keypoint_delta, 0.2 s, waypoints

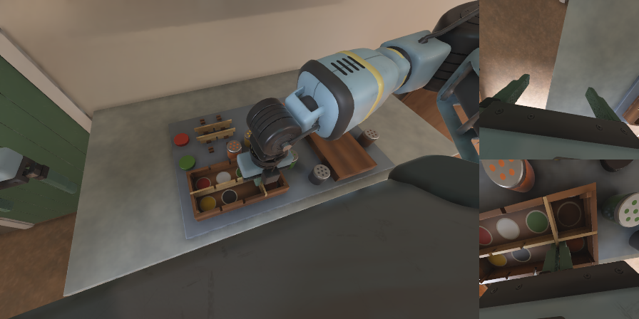R 53 417 194, 0 100 1, 95 0 32, 4. L -422 342 123, 0 100 -1, 95 0 32, 110. Base. Head -19 58. Camera 462, 0 85 53, 100 0 0

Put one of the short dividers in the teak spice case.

R500500500487500496513500504 L501500499499500503499499503 B500500500 E502497
